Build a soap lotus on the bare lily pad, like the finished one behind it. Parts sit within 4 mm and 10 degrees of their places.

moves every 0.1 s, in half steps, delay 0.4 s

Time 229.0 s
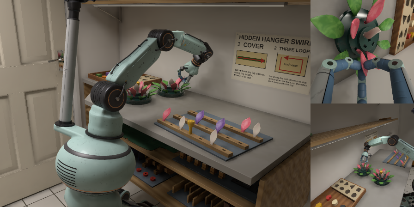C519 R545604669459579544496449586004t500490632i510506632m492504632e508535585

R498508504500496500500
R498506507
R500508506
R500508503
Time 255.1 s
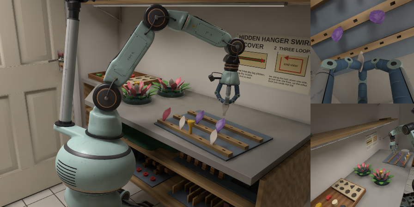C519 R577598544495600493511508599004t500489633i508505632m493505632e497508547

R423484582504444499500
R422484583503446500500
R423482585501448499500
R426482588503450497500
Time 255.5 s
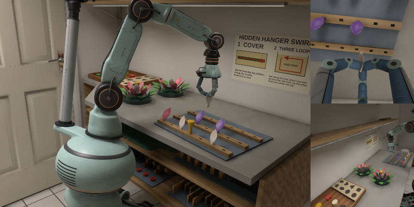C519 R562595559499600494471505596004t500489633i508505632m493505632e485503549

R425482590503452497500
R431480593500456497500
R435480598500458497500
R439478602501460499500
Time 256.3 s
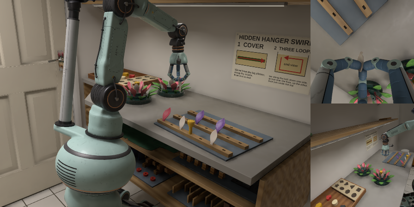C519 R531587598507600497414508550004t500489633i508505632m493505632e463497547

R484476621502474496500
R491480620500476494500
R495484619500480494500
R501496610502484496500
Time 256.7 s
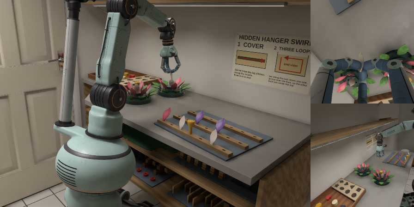C519 R521581622511599499404511526004t500489633i508505632m493505632e466498551

R504510599502490496500
R502532582501494499500
R499552569501496499500
R496568555
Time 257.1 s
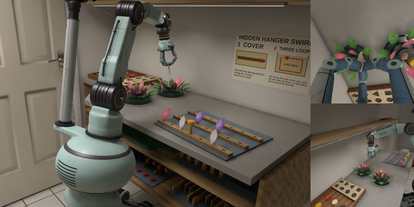C519 R520577649515599501402515509004t500489633i508505632m493505632e473505567

R494576544
R494564532
R496544520
R498526510
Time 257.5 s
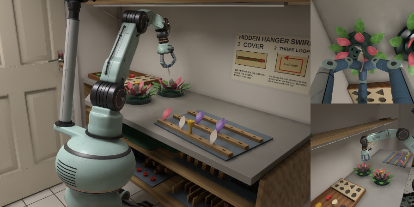C519 R520585666517599501401517505004t500489633i508505632m493505632e477514583

R500516506
hold
hold
hold
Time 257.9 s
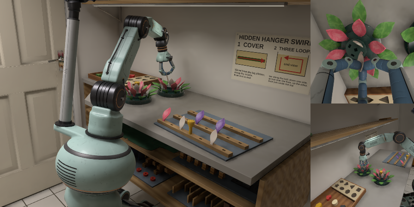C519 R519598672517599501402517505004t500489633i508505632m493505632e478520590

R499502501501500501500
R498506504501500504500
R498508504503502506500
R498510504
R498508504
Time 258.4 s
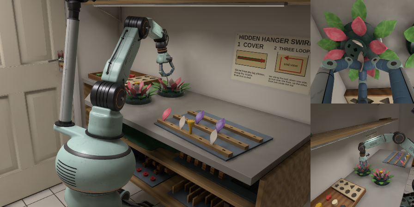C519 R519599673517599502402517505004t500489633i508505632m493505632e479521591

R498508504
R500508503
R501508501
R500508500
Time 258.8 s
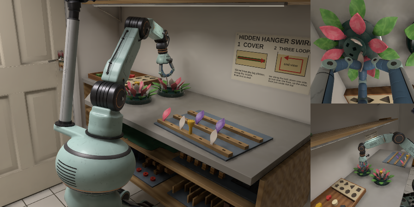C519 R518601674514599503401514506004t500489633i508505632m493505632e479522592

R500508500
R500508500
R500510500
R500510500
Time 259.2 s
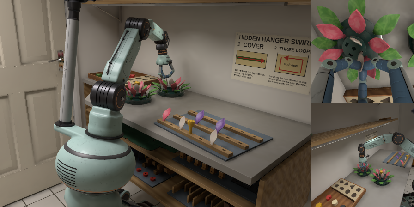C519 R518602674514599503401514506004t500489633i508505632m493505632e479523592

R500510500
R500508500
R500500500
hold
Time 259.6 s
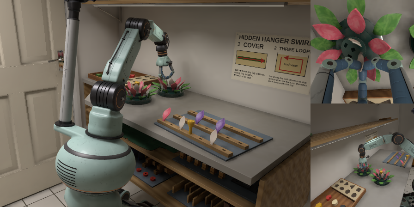C519 R518604674514599503401514506004t500489633i508505632m493505632e480523593

hold
hold
hold
hold
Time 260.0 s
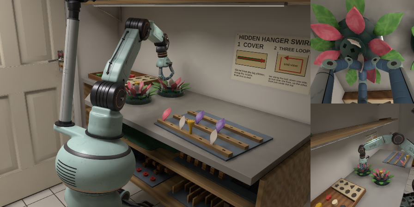C519 R518605674514599503401514506004t500489632i509505632m492505632e480523593

Rt500505496i499497498
Rt500502498i500499499m500498499
Rt500499500i501500500m499500500
R501500499t500497500i503501500m497502500
Rt500497500i503502500
hold
Rm498501500
Ri501500501
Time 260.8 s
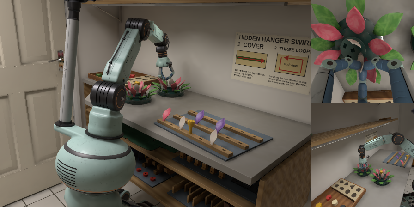C519 R518605674514599503401514506005t500489632i509505632m492505632e480523593

hold
R499496499
R499492499m499500500
R497486500
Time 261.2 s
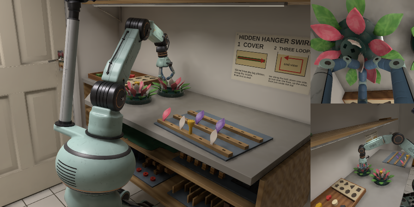C519 R518605674514599503401514506011t500486632i511507632m489507632e480523593

R497480500
R496474498
R497472497
R501474486
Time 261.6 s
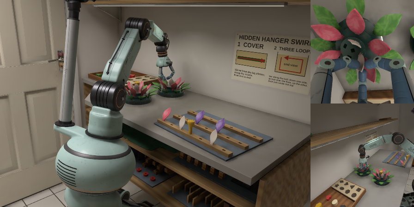C519 R518604674514599503401514506012t500486632i512507633m488507632e480523592

R505478473t500496500i503502500m497502500
R512482454500504500500t500494500i505503500m495503500
R520488436500510503500
R528492415501522504500
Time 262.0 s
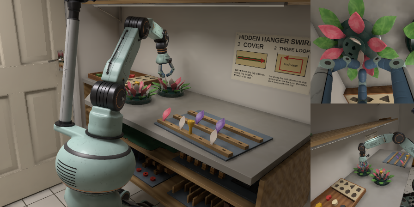C519 R518598673514599503401514506013t500486632i512507633m488507632e479520590

R536494394501532504500
R537496384501540504500
R539498383503546506500
R537498384503548506500
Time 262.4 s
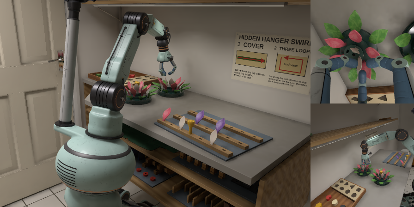C519 R520595664513599503401513509022t500481632i516509633m484510632e478515584

R537498381500550506500
R537498384500548506500
R539500386500548506500
R539500386498548504500
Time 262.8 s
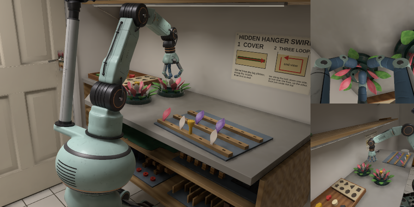C519 R528594640510599502408509538024t500480632i517510633m483510632e477506568

R539498386498548504500
R539498386497548506500
R540500384496548504500
R539500386496546504500
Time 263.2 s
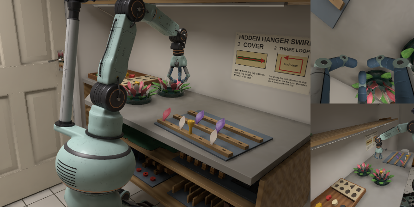C519 R536594614506600501428504569024t500480632i517510633m483510632e473501556

R539498386497546503500
R539500383496548501500
R539500386494548503500
R540498384494548503500
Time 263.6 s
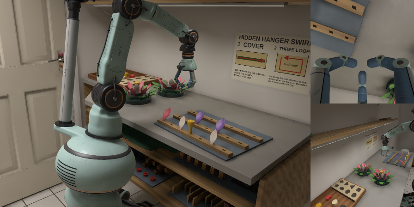C519 R544594588502600499457502590024t500480632i517510633m483510632e471499551

R540500384494548503500
R540500384494548503500
R542500383494548503500
R543500381491548502500
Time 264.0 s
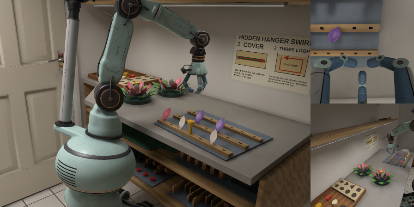C519 R552594563499600497492503600024t500480632i517510633m483510632e473499549

R542500383491548502500
R542500383493548501500
R540500381493548501500
R540498381492544500500
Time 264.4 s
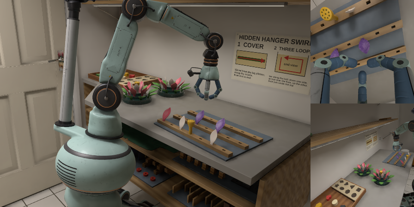C519 R560594537495600495528506596024t500480632i517510633m483510632e481501546

R539498383492540500500
R537498390493530501500
R534498401496518501500
R526494422497510500500
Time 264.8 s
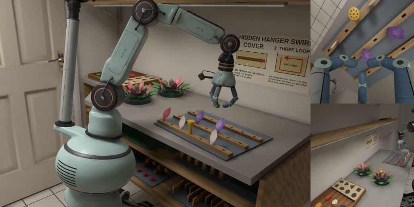C519 R569593508491599493564511576024t500480632i517510633m483510632e497506535

R518492446
R510492469
R506496483
R503498492
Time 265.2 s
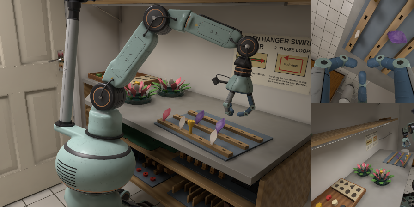C519 R576593487488599492577514562024t500480632i517510633m483510632e505512526

hold
hold
hold
B500502500
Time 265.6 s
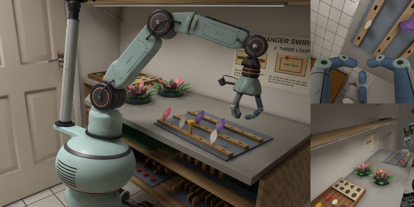C519 R579591479488599492578514561024t500480632i517510633m483510632e509515522

B501506500
B502510500
B503515500
B504520500
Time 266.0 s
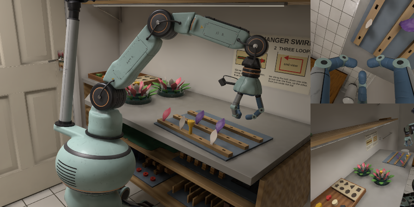C519 R579591478489599491578514561024t500480632i517510633m483510632e509515522

B505524500
B506527500
B506530500
B507533500
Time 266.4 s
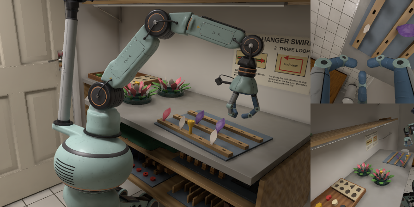C519 R575591482489599491578514561024t500480632i517510633m483510632e506515525

B507535500
B507536501
B508537501
B508537500
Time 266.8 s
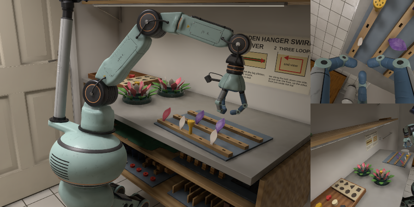C519 R567591491489599491578514561024t500480632i517510633m483510632e498515533

B508537500
B507535500
B507534500
B506531500
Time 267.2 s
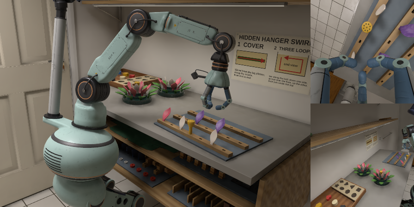C519 R556591504489599491578514561024t500480632i517510633m483510632e487515545

B505528500
B505526500
B505522500
B504517500
